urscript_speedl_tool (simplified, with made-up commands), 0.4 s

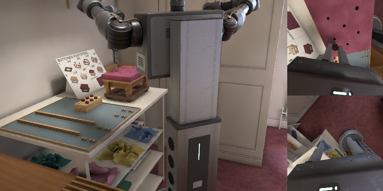R 400 322 1677, 0 100 0, 65 0 -76, 75. L -189 328 1641, 0 100 0, 55 0 -83, 20. Base. Camera 575, -1 33 94, 100 3 0

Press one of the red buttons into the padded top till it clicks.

right: speedl(in_tool([0.000, 0.000, 0.000, 0.00, 0.00, 0.00]), a=5)
right: rq_move(81)
left: speedl(in_tool([0.009, -0.008, 0.006, -0.01, -0.01, 0.02]), a=5)
left: rq_move(227)
set_base([0.000, 0.000, 0.000])
